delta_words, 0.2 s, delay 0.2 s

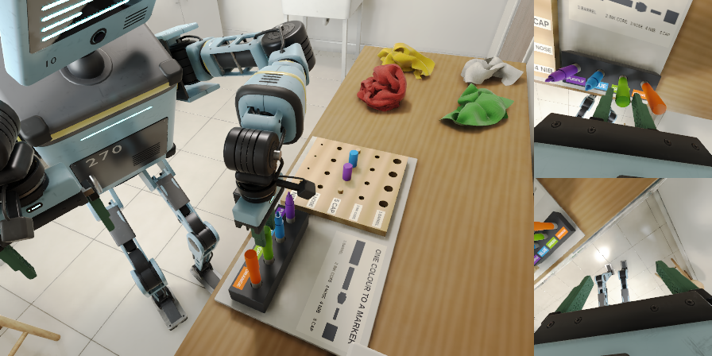R -336 412 303, 0 100 0, -75 0 -66, 110. L -52 551 411, 1 100 0, -42 0 -91, 33. Base. Camera 702, -6 70 71, 100 9 0

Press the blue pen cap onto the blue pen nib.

R right 0 L right 9 up 39 away 12
